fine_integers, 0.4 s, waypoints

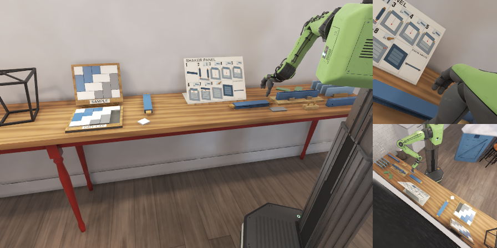R 243 -474 139, 11 -22 -97, 28 -93 24, 64, tips 15 7 125, 24 86 125, 6 86 126, -10 40 66. Base. Camera 404 855 628, 20 -84 -51, -97 -25 2
24253,-47406,13897,28745,4360,1164,6409,1477,720,12457,2389,8630,12522,641,8627,12551,-1039,4029,6609,0,0,0

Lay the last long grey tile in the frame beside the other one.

24304,-47370,13914,28723,4352,1147,6389,1480,714,12457,2385,8586,12520,638,8645,12553,-1039,4027,6580,-4311,300,-1445
